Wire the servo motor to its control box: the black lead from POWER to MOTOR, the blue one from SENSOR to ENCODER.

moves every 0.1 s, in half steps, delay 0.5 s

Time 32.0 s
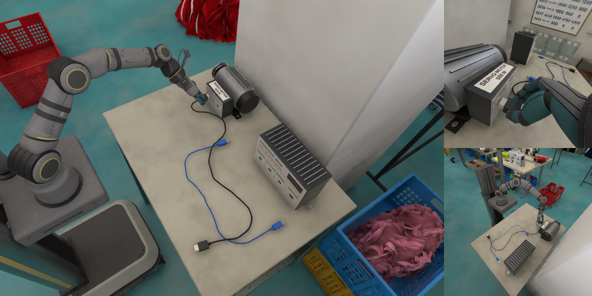C557 R490715446543587525549501413019t513524604i518556605m503557605e402651404

Rt504523492i500484495m500493498
Rt504525490i500482494m500492498
hold
Rt504523491i499483494
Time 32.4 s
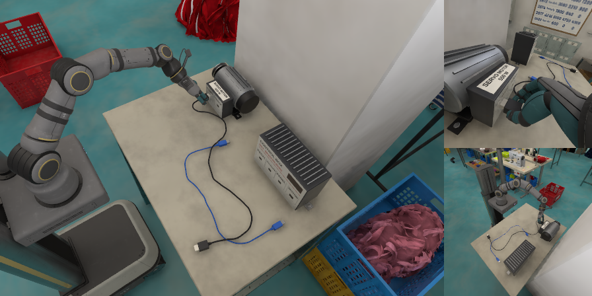C557 R491715446543587525549501413019t512524604i517556605m504557605e404651403

Rt504521492i499484494
Rt504519493i499486495m500493497
Rt504517494i499488496m500494498
R503500502t505525490i499482493m501492497
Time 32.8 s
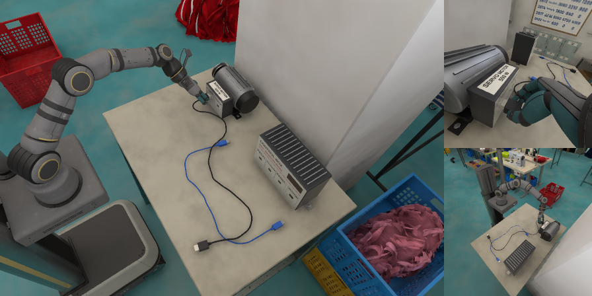C557 R491715446543587525549501413018t512525604i518555605m503557605e404651403

R505500504t506531486i499479491m501490496
R507500508500502500500t506532485i499477491m501488496
R510502510500504500500
R512502511500506500500i499477490m500489496
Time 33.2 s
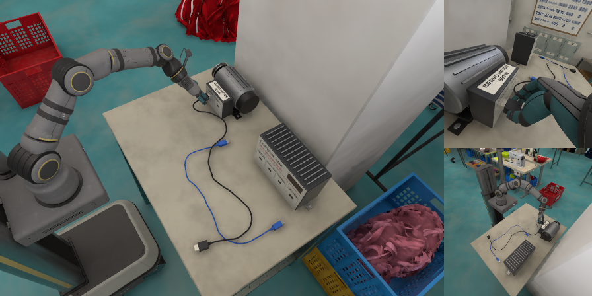C557 R491715446543587525549501413019t512525604i518555605m503557605e404651403

R513502512503506500500
R515502514503506500500
R515504516501506498500
R518504519t506531485i497478491m500487495
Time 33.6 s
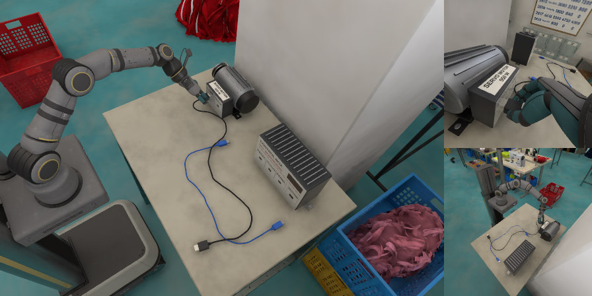C557 R492715447544587524548500412018t512525604i517555605m504556605e404652404

R517504520501502498500e522528504
R517504520
R512504517
hold
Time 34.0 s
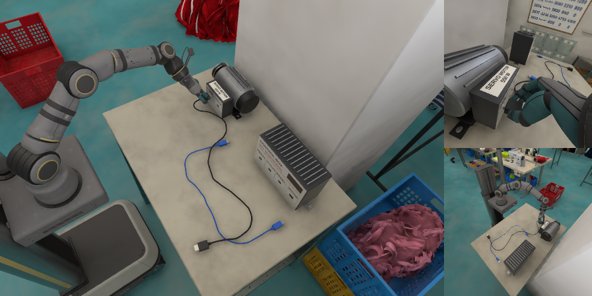C557 R492715447544587523545501410018t511526604i520555605m504557605e406655405

R510506513
R511506508502496501500
R512506507502490501500
R509504504501488498500
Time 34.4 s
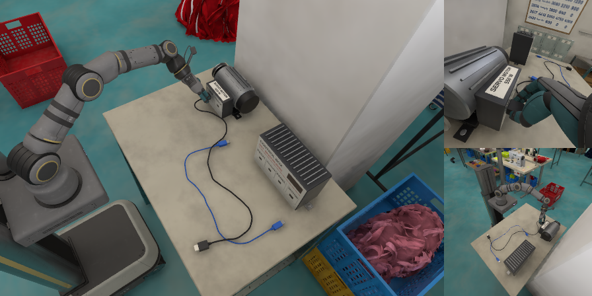C557 R494715449545587522542500409018t507527603i514556605m503558606e409659405

R504504501501488498500
R501504498
R500502497502494501500
R500502497
